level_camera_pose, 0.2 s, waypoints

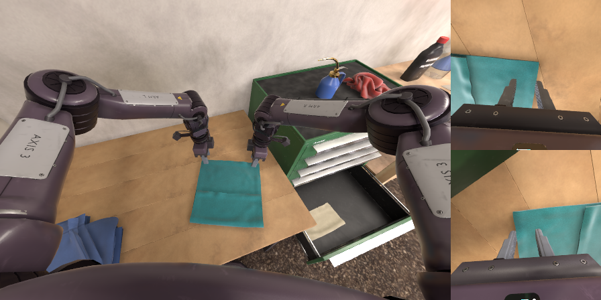R 122 612 425, -8 100 0, -7 -1 -100, 35. L -82 611 440, 9 100 -1, 7 1 100, 35. Base. Head 6 52. Camera 1453, 0 79 62, 100 0 0
R530653356492600500493499400035 L480653360509600499507501600035 B500500500 E500500

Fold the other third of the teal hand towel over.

R531660359492600500493500400035 L480660363 E501500
